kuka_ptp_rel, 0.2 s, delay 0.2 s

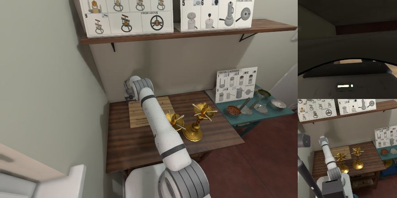R joints -12 72 56 -3 43 13, 791 148 34, 17 0 -99, 1 -100 0, 70. Torso joints 570. Base. Camera 4 134 823, 69 -14 -71, -19 -98 0

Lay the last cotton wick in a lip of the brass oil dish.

PTP_REL {A1 -0.09, A2 0.69, A3 -0.54, A4 -0.57, A5 0.02, A6 -0.07}
